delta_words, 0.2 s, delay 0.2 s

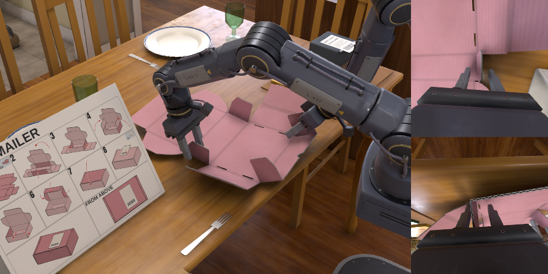R 252 909 1267, -54 78 31, -56 -6 -82, 38. L -30 897 1161, 24 97 -2, -61 13 -78, 42. Base. Camera 941, 0 59 80, 100 0 0

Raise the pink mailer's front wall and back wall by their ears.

R right 3 near 1 tipaway 7 tipleft 10 L left 5 down 2 away 2 tipnear 2 tipright 12 close 3 B500500500
